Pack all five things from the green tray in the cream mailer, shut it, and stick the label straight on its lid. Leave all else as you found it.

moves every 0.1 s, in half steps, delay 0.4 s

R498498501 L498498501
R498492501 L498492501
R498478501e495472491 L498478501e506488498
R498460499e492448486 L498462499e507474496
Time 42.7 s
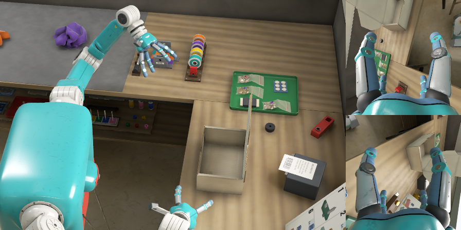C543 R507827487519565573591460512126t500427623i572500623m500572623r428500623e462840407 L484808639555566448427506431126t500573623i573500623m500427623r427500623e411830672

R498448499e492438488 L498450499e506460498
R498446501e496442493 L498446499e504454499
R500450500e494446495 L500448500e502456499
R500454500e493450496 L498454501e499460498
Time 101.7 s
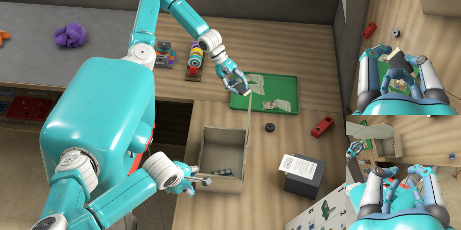C543 R505786482528582551420549466030t500478623i522500623m500521623r478500623e432752414 L556830627548576456432500427043t500513625i540500623m500456626r517500579e478761692

L463494423500540500500
L464496412500538500500
L466500404500536500500
L468504397500532500500e596512466
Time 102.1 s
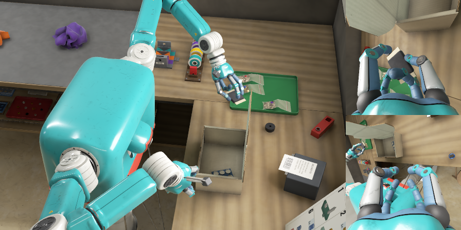C543 R505786482528582551420549466030t500478623i522500623m500521623r478500623e432752414 L549829614533576444414500449043t500513625i540500623m500456626r517500579e484762691

L471508394500528500500e606512451
L475514393500520500500e610512435
L482524393500514500500e611524422
L489534397
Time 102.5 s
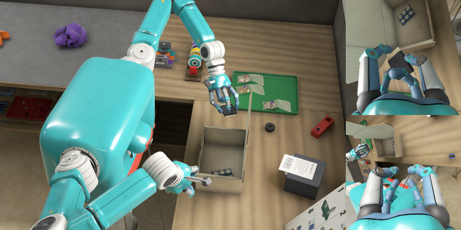C543 R505786482528582551420549466030t500478623i522500623m500521623r478500623e432752413 L541829595517576437403500475043t500513625i540500623m500456626r517500579e501764686

L496544401
L501554410500494500500
L505562422500488500500
L507562444498484501500
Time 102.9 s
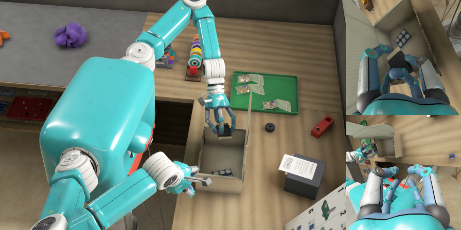C543 R505786482528582551420549466030t500478623i522500623m500521623r478500623e432752413 L537833571508576436401500489043t500513625i540500623m500456626r517500579e524769671

L505556465498484501500
L503544480500488500500
L501530489499492498500
L499516496499494498500
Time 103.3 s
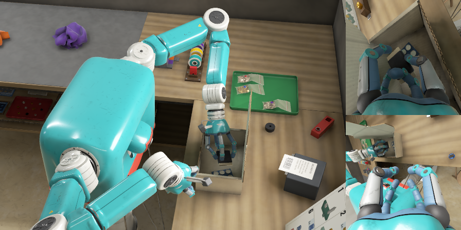C543 R505786482528582551420549466030t500478623i522500623m500521623r478500623e432752413 L537846553511577436401500483043t500513625i540500623m500456626r517500579e538784655

hold
hold
hold
Lt500505498m500487499
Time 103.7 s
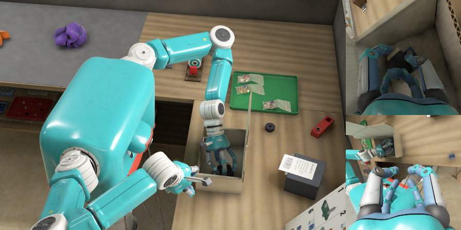C543 R505786482528582551420549466030t500478623i522500623m500521623r478500623e432752413 L538855549516576437403500475043t500513625i540500623m500456626r517500579e539794651

Lt500512497m500480498
Lt500512497m500479497
Lt500515498
Lt500506501m500501499
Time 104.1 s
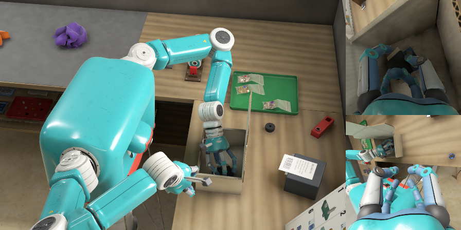C543 R505786482528582551420549466030t500478623i522500623m500521623r478500623e432752413 L538855549517576437403500474044t500513624i540500623m500455626r517500579e539794651

Lt500501502m500507500
Lt500496502m500508500
Lm500507499
hold
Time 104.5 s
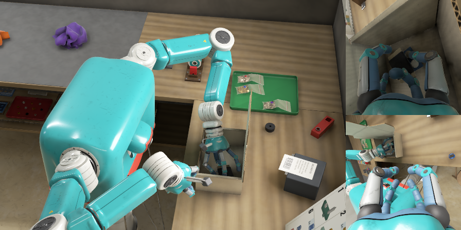C543 R505786482528582551420549466030t500478623i522500623m500521623r478500623e432752413 L538855549517576437403500474077t500527621i540500623m500437624r517500579e539794651

hold
hold
hold
L501472510501498502500t500515500i499500500m500514500r475500533e498472509
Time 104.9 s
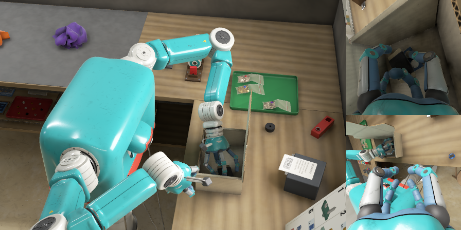C543 R505786482528582551420549466030t500478623i522500623m500521623r478500623e432752413 L538855549517576437403500474063t500524623i540500623m500447623r517500579e539794651

L501446525499494504500t500518500i502500500m500511500r442500544e491450526
L505428546497490505500e475434549
L509424568496486507500r458500518
L514432583496484507500r479500504
L516444593498482507500m500501500
L519454596498480507500
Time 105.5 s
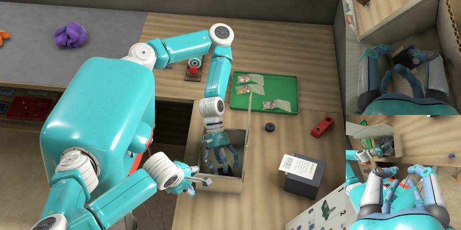C543 R505786482528582551420549466030t500478623i522500623m500521623r478500623e432752413 L539848553517576437404498472067t500537623i540500623m500457623r491500614e537785657

L522462600496478507500
L524470604496476509500
L526476605498472509500
L525482603498468509500
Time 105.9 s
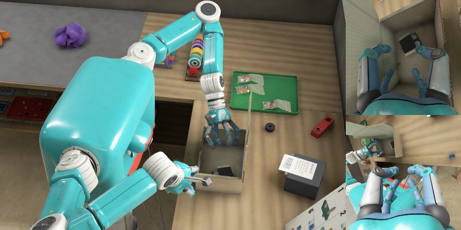C543 R505786482528582551420549466030t500478623i522500623m500521623r478500623e432751413 L542835571521576438409492460070t500541623i541500623m500458623r460500623e521772675

L524488599497464511500
L523492593497464511500
L522494585496464509500
L520496577498464509500
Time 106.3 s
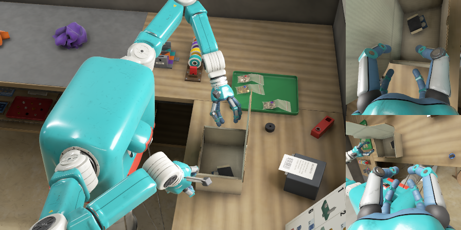C543 R505786482528582551420549466030t500478623i522500623m500521623r478500623e432751413 L548829593528576441419486443070t500541623i541500623m500458623r459500623e500764687

L521498573498464509500e459496508
L519500567498464509500e466500506
L518500561496462509500
L517502558496462509500
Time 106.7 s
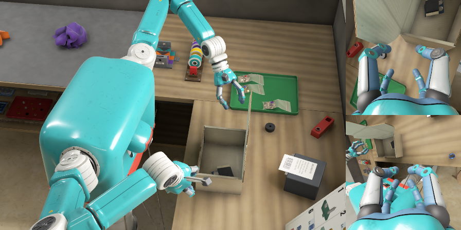C543 R505786482528582551420549466030t500478623i522500623m500521623r478500623e432751413 L553828613537576447438478425070t500541623i541500623m500458623r459500623e486761691

L518504555498464509500
L517504551498464507500
L514504550498464507500
L514504548496464509500
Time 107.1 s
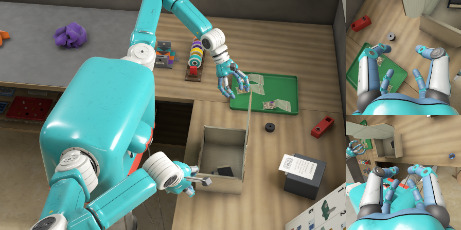C543 R505786482528582551420549466030t500478623i522500623m500521623r478500623e432752413 L557828627545578457463473411070t500541623i541500623m500458623r459500623e479760691

L515506546496462509500
L517508543498462507500
L514508540498464507500
L513508538496464509500
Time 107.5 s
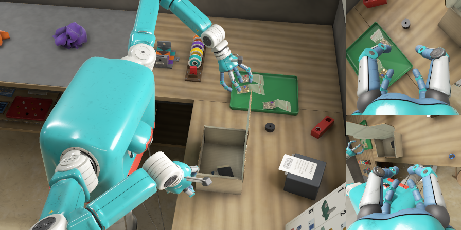C543 R505786482528582551420549466030t500478623i522500623m500521623r478500623e432752413 L561830638550580468489469405070t500541623i541500623m500458623r459500623e477760691

L513508538496464509500
L514510535498464507500
L514510533498464507500
L513512532496462507500
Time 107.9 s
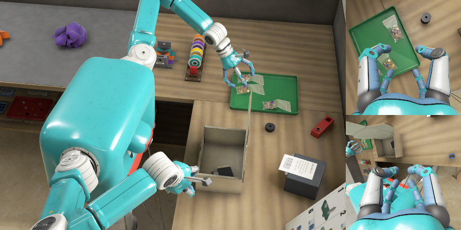C543 R505786482528582551420549466030t500478623i522500623m500521623r478500623e432752413 L564832648552583480517467407070t500541623i541500623m500458623r459500623e479759691

L513514530496462507500
L514518525496464507500
L512518521498466507500
L508514514498474507500
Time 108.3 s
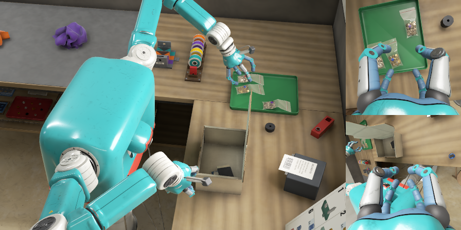C543 R505786482528582551420549466030t500478623i522500623m500521623r478500623e432752413 L568835656551586492543466416070t500541623i541500623m500458623r459500623e482760691

L504510507499482504500
hold
hold
L500498500500500500500
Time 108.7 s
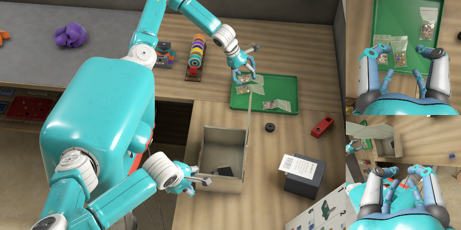C543 R505786482528582551420549466030t500478623i522500623m500521623r478500623e432752413 L570839661547588502565467432070t500541623i541500623m500458623r459500623e487762690

hold
L498500501499500498500
L498502501500502492500
L499508502499506484500
L499512504501508475500
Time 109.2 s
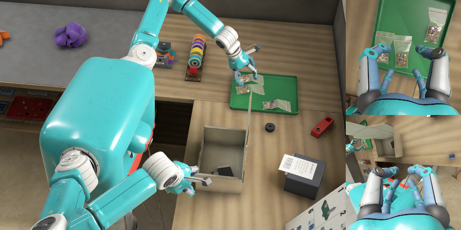C543 R505786482528582551420549466030t500478623i522500623m500521623r478500623e432752413 L571840661545589504569468436070t500541623i541500623m500458623r459500623e489763690

L499518502502510470500
L504536501502510477500
L513550501500508485500
L515548500500504492500
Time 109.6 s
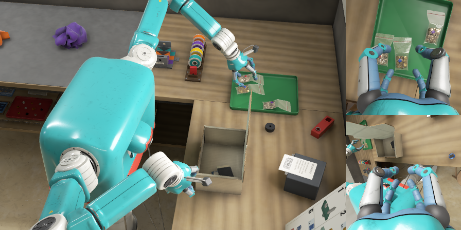C543 R505786482528582551420549466030t500478623i522500623m500521623r478500623e432752413 L571842662555583503563461433070t500541623i541500623m500458623r459500623e486762691

L510534499
L504516501
hold
hold
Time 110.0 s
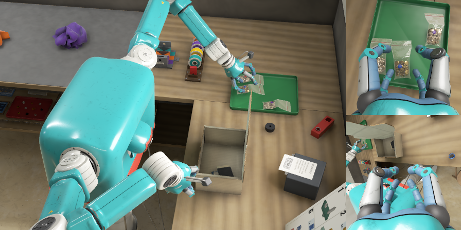C543 R505786482528582551420549466030t500478623i522500623m500521623r478500623e432752413 L574851662565576500554453430070t500541623i541500623m500458623r459500623e490765691

hold
hold
hold
L498498501t500497500i497500500m500503500r503500500
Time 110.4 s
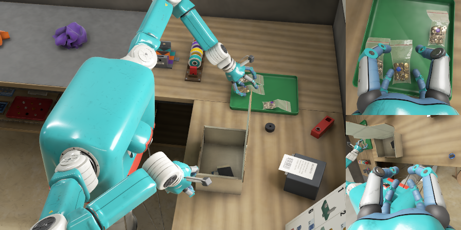C543 R505786482528582551420549466030t500478623i522500623m500521623r478500623e432752413 L574854662565576500554453430069t500541623i541500623m500459623r459500623e492766690

L498500501t500495500i495500500m500505500r505500500
L496500499t500495500
L496500499t500495500i495500500m500505500r505500500
L494502502t500495500i495500500m500505500r505500500
Lt500495500i495500500m500505500r505500500
L496500499t500495500i495500500m500505500r505500500
L496500499t500495500i495500500m500505500r505500500
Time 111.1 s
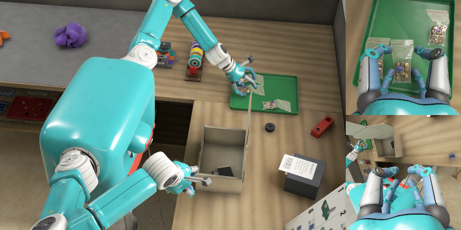C543 R505786482528582551420549466030t500478623i522500623m500521623r478500623e432752413 L574854662566576500554453430061t500537623i537500623m500462623r463500623e492766690

L494502500t500495500i495500500m500505500r505500500
Lt500495500i495500500m500505500r505500500
L496500501t500495500i495500500m500505500r506500500
L496500501t500495500i495500500m500505500r506500500
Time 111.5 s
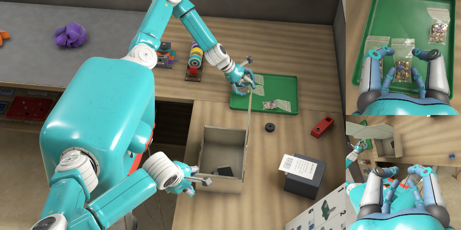C543 R505786482528582551420549466030t500478623i522500623m500521623r478500623e432752413 L573855662566576500554453430051t500531623i532500623m500467623r468500623e492766690

L496502501t500495500i495500500m500505500r506500500
L496502501t500495500i495500500m500506500r506500500
L496500499t500495500i495500500m500506500r506500500
L496500499t500495500i495500500m500506500r507500499
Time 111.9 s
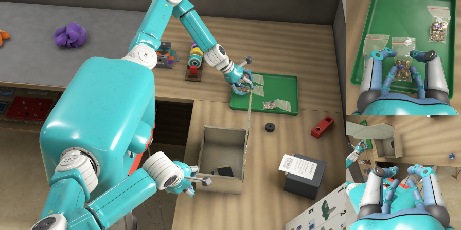C543 R505786482528582551420549466030t500478623i522500623m500521623r478500623e432752413 L572855662565576500554453430040t500525623i527500623m500472623r473500624e492766690

L496502499t500495500i495500500m500506500r507500499
L496502499t500495500i495500500m500506499r507500499
L496502499t500495500i494500500m500506500r506500500
L496500501t500495500i494500500m500506500r506500500
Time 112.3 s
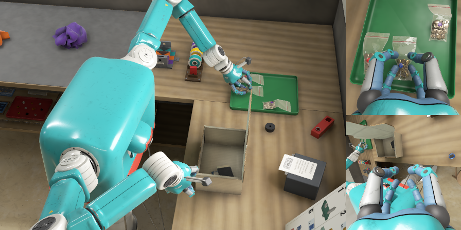C543 R505786482528582551420549466030t500478623i522500623m500521623r478500623e432752413 L571856662565576500554453430029t500519623i521500623m500477624r478500624e492766691

L496500501t500495500i494500500m500506500r507500500
L496502499t500495500i494500500m500507499r508500499
L496502499t500494500i494500500m500508499r508500499
L498498501t500494499i494500499m500507499r509500498
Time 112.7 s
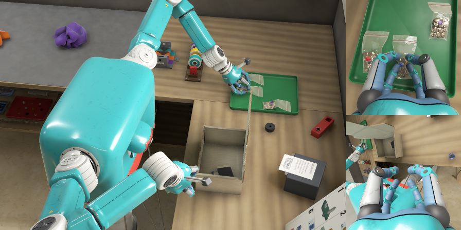C543 R505786482528582551420549466030t500478623i522500623m500521623r478500623e432752413 L571856662566576500554453430018t500514623i516500624m500482624r483500624e492766691

L498478501t500494499i493500499m500507499r509500498
L498454501t500494499i493500499m500509498r505500498
L492428500t500493499i491500500m500510498
L487416499t500497499i490500500m500507498e443474504
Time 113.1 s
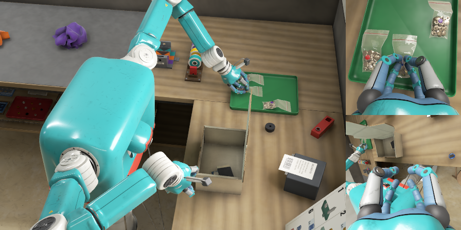C543 R505786482528582551420549466030t500478623i522500623m500521623r478500623e432752413 L570857662566576500554453430008t500508624i511500624m500487624r487500625e491766691

L490430501t500494497i489500497m500510496r511500496
L494452500t500489494i485500490m500517491r518500492
L496478501t500486492i480500484m500523486r524500487
Lt500485491i479500483m500524485r525500485
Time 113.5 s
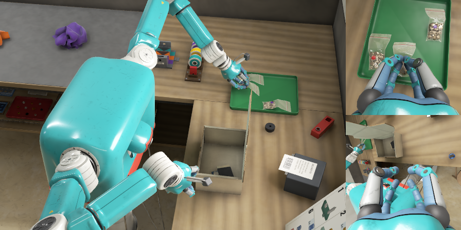C543 R505786482528582551420549466030t500478623i522500623m500521623r478500623e432752414 L569846662565576500554454430005t500506625i508500626m500488626r488500626e483761691

L498496501i479500485
hold
hold
L500498500
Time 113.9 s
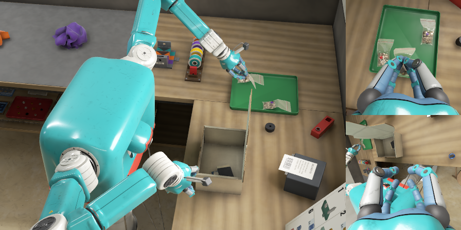C543 R505786482528582551420549466030t500478623i522500623m500521623r478500623e432752414 L567838662565576500554453430003t500504624i506500625m500488626r489500626e478760691

hold
hold
hold
Lt500487492
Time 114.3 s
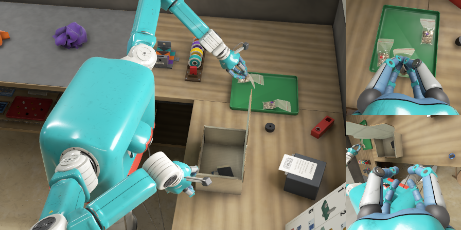C543 R505786482528582551420549466030t500478623i522500623m500521623r478500623e432752414 L567838662565576500554453430002t500504624i506500625m500488626r490500626e478760691

hold
Lr521500487
hold
hold
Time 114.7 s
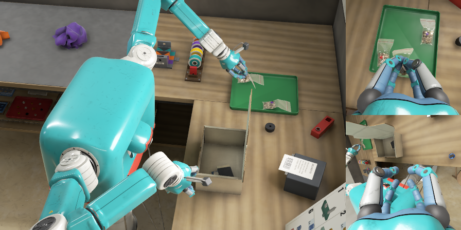C543 R505786482528582551420549466030t500478623i522500623m500521623r478500623e432752413 L567838662565576500554453430002t500503623i507500625m500487626r492500625e478760691

hold
hold
hold
hold
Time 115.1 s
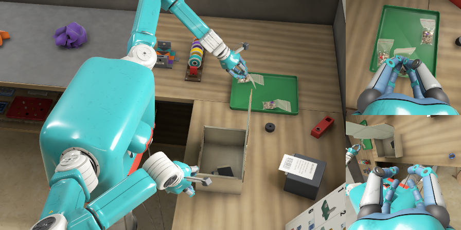C543 R505786482528582551420549466030t500478623i522500623m500521623r478500623e432752413 L567838662565576500554453430002t500503623i507500625m500487626r492500625e478760691

hold
hold
hold
hold
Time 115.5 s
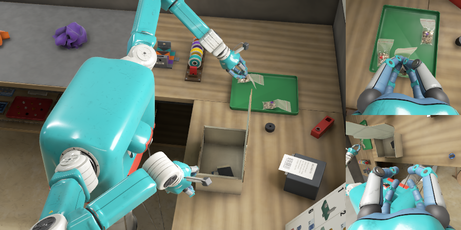C543 R505786482528582551420549466030t500478623i522500623m500521623r478500623e432752413 L567838662565576500554453430002t500503623i507500625m500487626r492500625e478760691

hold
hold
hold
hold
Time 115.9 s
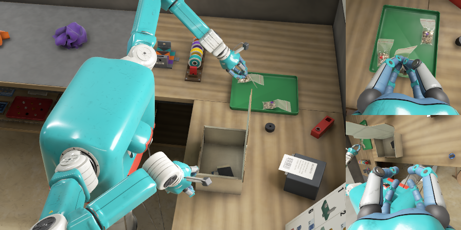C543 R505786482528582551420549466030t500478623i522500623m500521623r478500623e432752413 L567838662565576500554453430002t500503623i507500625m500487626r492500625e478760691

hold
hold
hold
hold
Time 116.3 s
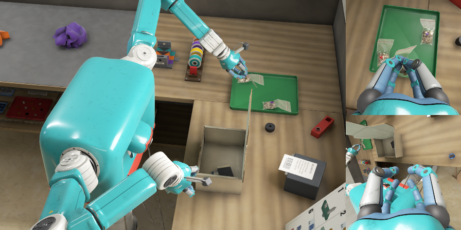C543 R505786482528582551420549466030t500478623i522500623m500521623r478500623e432752413 L567838662565576500554453430002t500503623i507500625m500487626r492500625e478760691

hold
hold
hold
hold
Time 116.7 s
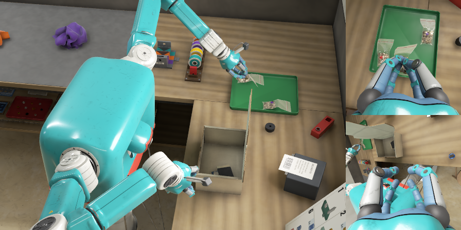C543 R505786482528582551420549466030t500478623i522500623m500521623r478500623e432752413 L567838662565576500554453430001t500502623i507500625m500487626r492500625e478760691

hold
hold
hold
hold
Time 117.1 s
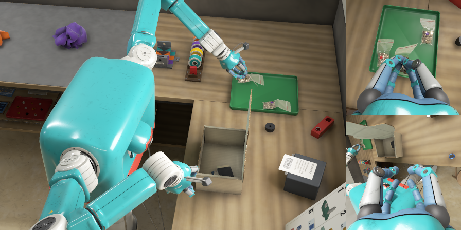C543 R505786482528582551420549466030t500478623i522500623m500521623r478500623e432752413 L567838662565576500554453430001t500502623i507500625m500487626r492500625e478760691

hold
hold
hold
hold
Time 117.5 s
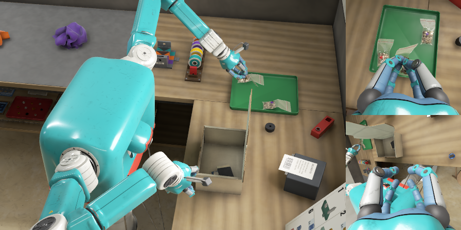C543 R505786482528582551420549466030t500478623i522500623m500521623r478500623e432752413 L567838662565576500554453430001t500501622i507500625m500487626r492500625e478760691

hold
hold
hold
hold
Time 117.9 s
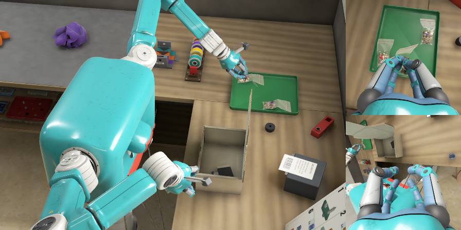C543 R505786482528582551420549466030t500478623i522500623m500521623r478500623e432752413 L567838662565576500554453430001t500501622i507500625m500487626r492500625e478760691

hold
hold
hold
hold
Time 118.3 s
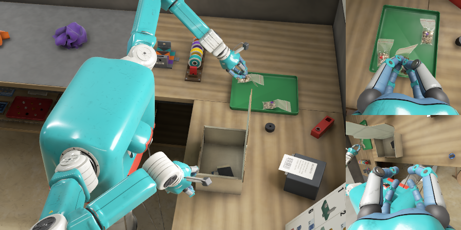C543 R505786482528582551420549466030t500478623i522500623m500521623r478500623e432752413 L567838662565576500554453430001t500501622i507500625m500486627r492500625e478760691

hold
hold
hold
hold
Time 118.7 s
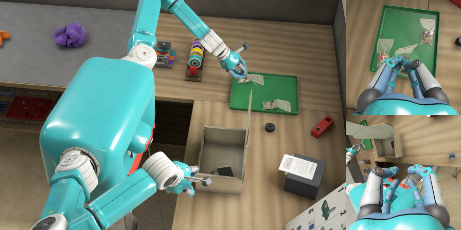C543 R505786482528582551420549466030t500478623i522500623m500521623r478500623e432752413 L567838662565576500554453430001t500501622i507500625m500486627r492500625e478760691

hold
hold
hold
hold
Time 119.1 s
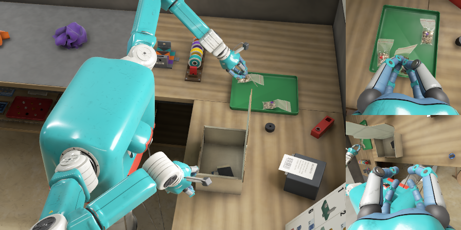C543 R505786482528582551420549466030t500478623i522500623m500521623r478500623e432752413 L567838662565576500554453430001t500500622i507500625m500486627r492500625e478760691

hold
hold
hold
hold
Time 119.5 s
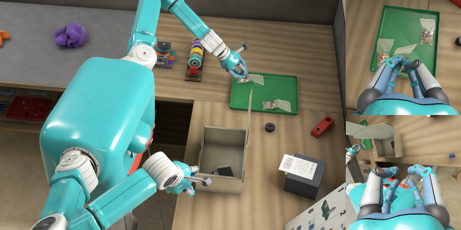C543 R505786482528582551420549466030t500478623i522500623m500521623r478500623e432752413 L567838662565576500554453430001t500500622i507500625m500486627r492500625e478760691

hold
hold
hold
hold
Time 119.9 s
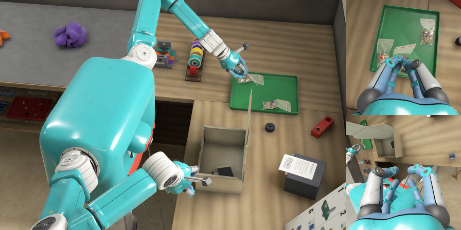C543 R505786482528582551420549466030t500478623i522500623m500521623r478500623e432752413 L567838662565576500554453430001t500501622i507500625m500486627r492500625e478760691

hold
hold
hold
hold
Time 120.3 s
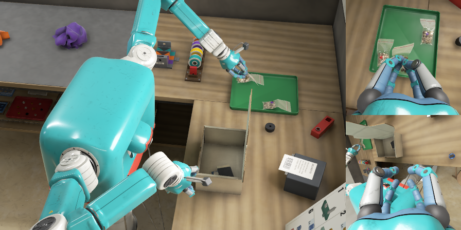C543 R505786482528582551420549466030t500478623i522500623m500521623r478500623e432752413 L567838662565576500554453430001t500501622i507500625m500486627r492500625e478760691

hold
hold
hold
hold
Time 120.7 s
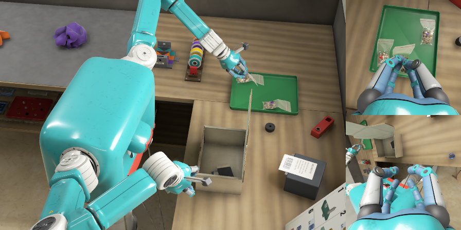C543 R505786482528582551420549466030t500478623i522500623m500521623r478500623e432752413 L567838662565576500554453430001t500501622i507500625m500486627r492500625e478760691

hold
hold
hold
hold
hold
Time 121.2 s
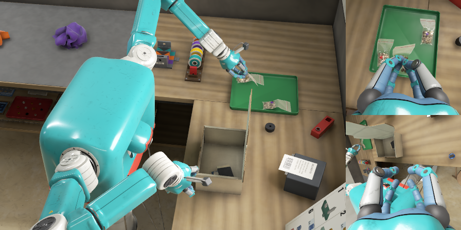C543 R505786482528582551420549466030t500478623i522500623m500521623r478500623e432752413 L567838662565576500554453430001t500501622i507500625m500486627r492500625e478760691

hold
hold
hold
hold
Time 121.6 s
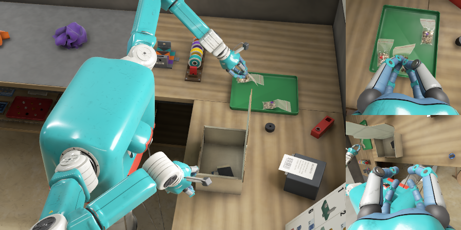C543 R505786482528582551420549466030t500478623i522500623m500521623r478500623e432752413 L567838662565576500554453430001t500501622i507500625m500486627r492500625e478760691

L496484493500510500500
L490470486502520501500
L483460476502530501500
L477456465503536503500
